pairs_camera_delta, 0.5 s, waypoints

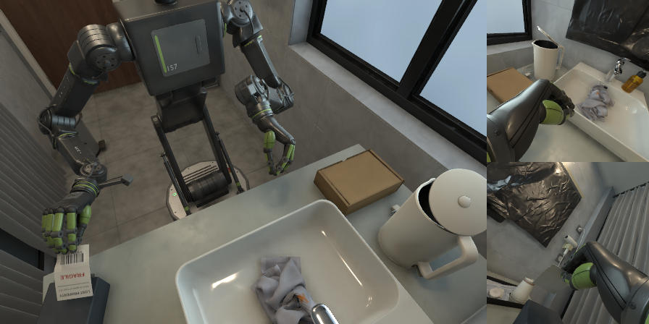R -384 190 563, 13 94 -31, 4 -32 -95, 0, tips 15 39 124, 21 50 125, 4 50 125, -12 47 122, -27 49 109. L 78 21 644, -19 98 2, -96 -19 18, 0, tips 15 -43 124, 21 -54 126, 4 -51 125, -12 -56 121, -27 -54 109. Base. Camera 742, -2 -64 -77

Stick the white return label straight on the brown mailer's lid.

R: position x=+145 y=-22 z=-57 rotation rx=+6.5 ry=-3.0 rz=-1.9 thumb thumb_x=+1 thumb_y=+13 thumb_z=-5 index index_x=-1 index_y=-7 index_z=-3 middle middle_x=+0 middle_y=-4 middle_z=-2 ring ring_x=+0 ring_y=+0 ring_z=+0 little little_x=+0 little_y=+0 little_z=+0 | L: position x=+0 y=+0 z=+0 grip=+1 thumb thumb_x=+0 thumb_y=-3 thumb_z=-1 index index_x=-1 index_y=+3 index_z=-1 middle middle_x=+0 middle_y=+2 middle_z=+0 ring ring_x=-1 ring_y=+1 ring_z=+0 little little_x=+0 little_y=+0 little_z=+0 | base forward=+0 left=+0 turn_left=+0.0
